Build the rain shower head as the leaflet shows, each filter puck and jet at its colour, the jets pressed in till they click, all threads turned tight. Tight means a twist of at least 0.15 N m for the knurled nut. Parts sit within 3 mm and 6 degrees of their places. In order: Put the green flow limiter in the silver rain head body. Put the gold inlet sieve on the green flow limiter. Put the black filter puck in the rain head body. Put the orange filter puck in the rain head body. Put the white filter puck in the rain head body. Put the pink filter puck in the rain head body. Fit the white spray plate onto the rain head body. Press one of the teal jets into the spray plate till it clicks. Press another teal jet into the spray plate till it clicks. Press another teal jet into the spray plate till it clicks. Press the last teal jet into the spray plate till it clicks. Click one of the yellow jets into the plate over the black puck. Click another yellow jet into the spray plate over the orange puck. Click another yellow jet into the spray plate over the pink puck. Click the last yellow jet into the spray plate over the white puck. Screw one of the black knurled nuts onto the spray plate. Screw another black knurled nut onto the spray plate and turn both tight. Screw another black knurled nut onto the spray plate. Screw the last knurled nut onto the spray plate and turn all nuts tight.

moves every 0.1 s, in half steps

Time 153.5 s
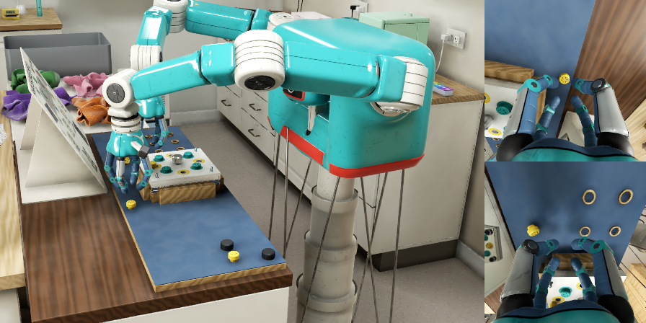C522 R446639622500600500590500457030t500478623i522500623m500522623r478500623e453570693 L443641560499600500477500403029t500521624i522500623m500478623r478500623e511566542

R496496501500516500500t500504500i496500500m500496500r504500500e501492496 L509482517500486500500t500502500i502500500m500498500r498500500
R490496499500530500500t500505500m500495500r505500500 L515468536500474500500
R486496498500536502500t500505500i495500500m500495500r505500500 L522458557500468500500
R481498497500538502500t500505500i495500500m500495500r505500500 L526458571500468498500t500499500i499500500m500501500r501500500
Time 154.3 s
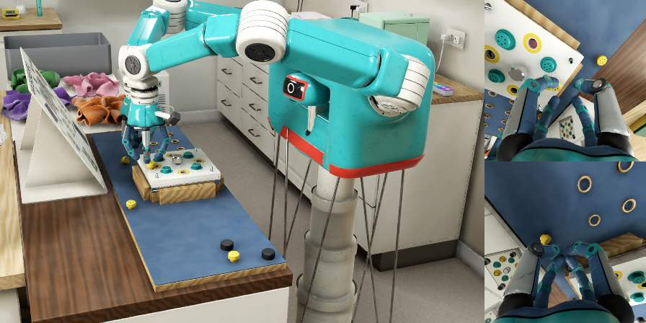C522 R439639621500600500563500422008t500489621i510500620m500510620r491500621e453570690 L450632581500600500516500401030t500522624i522500623m500478623r478500623e512554551

R481502497500536500500t500501502i501500503m500500503r500500503 L509504523500482500500
R483504496500536502500t500503501i498500501m500497501r503500501e500498488 L503500510
R487502496500536502500t500504500i496500500m500495500r505500500
R492500497500534500500t500505500i495500500m500494500r506500500
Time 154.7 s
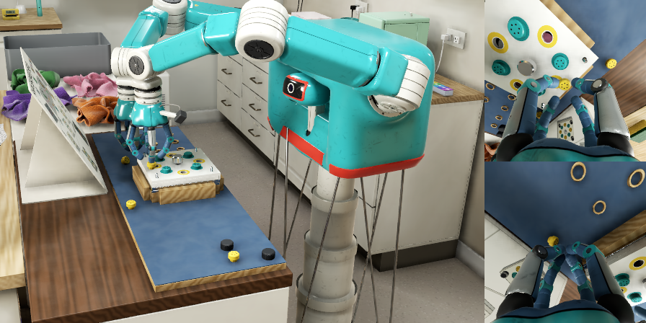C522 R435640620500600500539500408005t500491623i511500623m500509624r491500624e453570688 L451633584500600500524500403030t500522624i522500623m500478623r478500623e512554553

R496500501500522500500t500505500i495500500m500494500r506500500
Rt500505500i495500500r505500499
Rt500505498i494500498m500495497r506500497
Rt500506497i492500496m500490495r510500495
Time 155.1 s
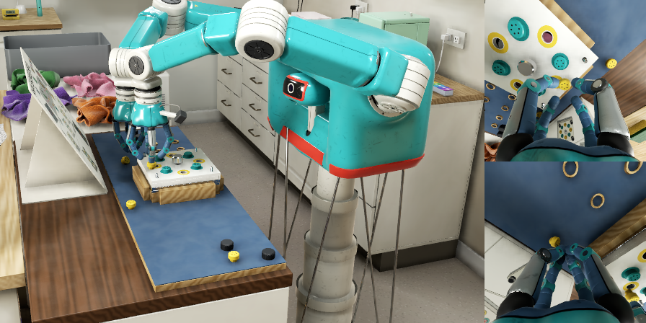C522 R435641620500600500530500405000t500493624i508500624m500507625r493500625e453570688 L451633584500600500524500403030t500522624i522500623m500478623r478500623e512554553

R502498500t500506497i492500496m500490495
R502510500t500506497r510500495 L502502502
R502522502 L502506502
R502524502 L502516502
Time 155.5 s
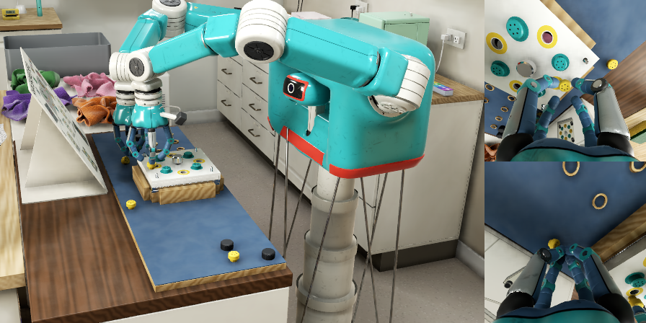C522 R435644620500600500530500405000t500493624i508500624m500507625r493500625e453572687 L451634585500600500524500403030t500522624i522500623m500478623r478500623e512554553

R502518502 L502522500t500495500i495500500m500504500r505500500
R498508502 L502518500t500494500m500505500
R496500503i493500496m500491495r509500495 L502508500t500494500i494500500m500505500r506500500
R495496505 L502502502t500498499i498500499m500502499r502500499
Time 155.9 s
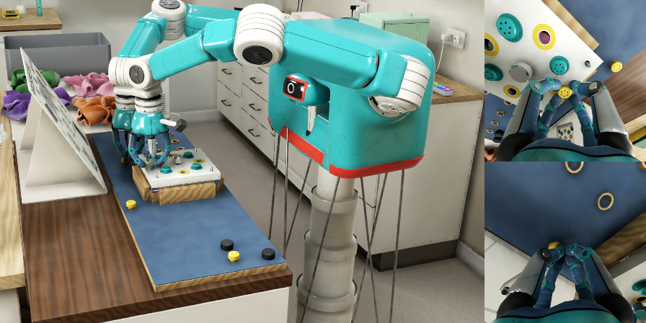C522 R434646620500600500530500405000t500493624i508500624m500506625r493500625e453573687 L451638584500600500524500403020t500516624i517500623m500482623r483500623e511556553

R493496505 L502498502t500492496i488500495m500511495r512500495
R493498505m500492495 L502488502t500487494i482500491m500518491r518500491
R495498505t500505496 L502478502500502500500t500488494i483500491r517500491
R495496505t500505497 L502478502500512500500t500487493i481500490m500518490r518500490
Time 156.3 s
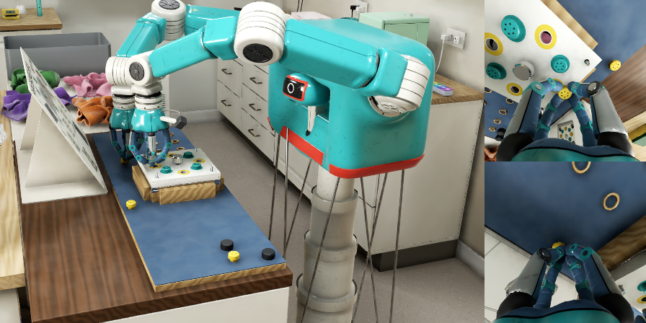C522 R432646621500600500530500405000t500493624i508500624m500507624r493500625e452574688 L452636585500600500522500402015t500514623i515500622m500485622r486500622e511555553

R493496505t500517489i477500484m500475483r525500482 L505484503500526500500t500488493i483500490m500517491r517500490
R493498505t500528478i464500466m500462464r538500463 L505488507500534500500t500489494i484500491m500516492r516500491
R493498505t500532470i459500454m500458451r543500450 L505490509500534500500
R495496505i460500455 L505490509500534500500i484500492r515500492
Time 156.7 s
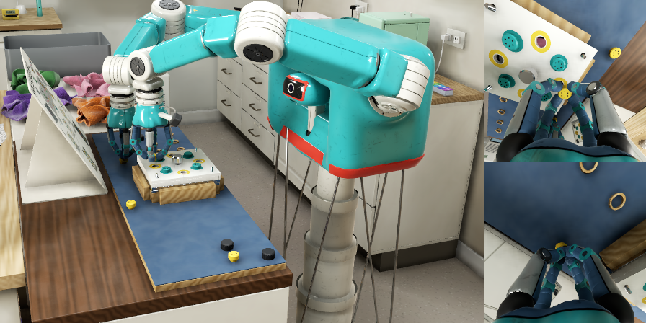C522 R430646622500600500530500405000t500496623i505500622m500505623r495500624e452574688 L452634586500600499498499400015t500514622i515500622m500485622r486500622e512555552

R495496505t500531471m500458452r542500451 L505490509500534502500
R493496505 L505490509500532502500
R493498505t500531472 L505490507500532500500
R495498505t500526477i465500465m500463462r538500461 L505492507500534500500
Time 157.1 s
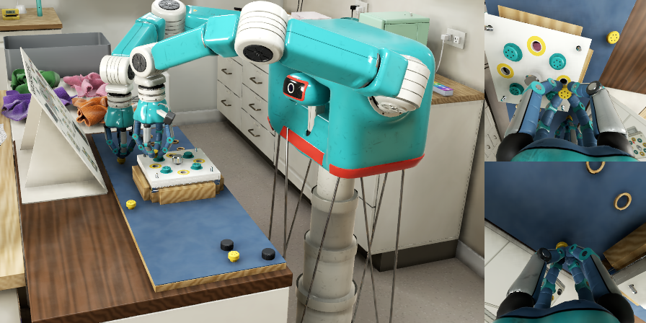C522 R428646623500600500530500405000t500496622i505500622m500505623r495500624e452574689 L453632588500600500474499404015t500514622i515500622m500485622r486500622e512555552

R495498505t500521484i471500475m500469472r532500472 L505494505500532500500t500490495i485500492m500515492
R493496505t500515489i479500484m500476482r524500482 L505496503500520500500
R493494505t500509494i488500492m500485490r515500490
R497486505t500502498i497500498m500495497r506500497
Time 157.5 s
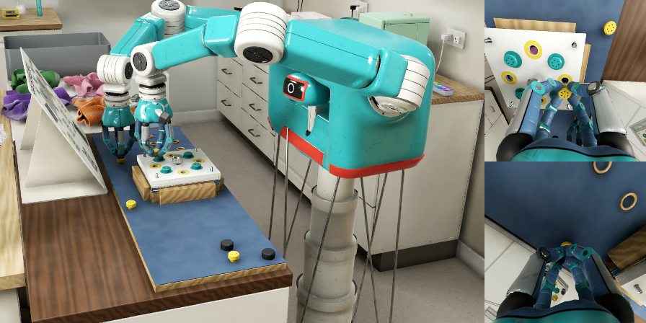C522 R427646624500600500530500405000t500494623i507500623m500506624r493500624e452575689 L453632588500600500462499407015t500514623i515500622m500485622r486500622e512555551

R500474502i497500498r506500497 Lt500491495m500514493r514500493
R502452500t500500498i499500498m500498497r502500497e505470503 Li486500492
R502440500t500495500i505500500m500505499r495500499
R502456500t500491499i508500500m500509499r491500499
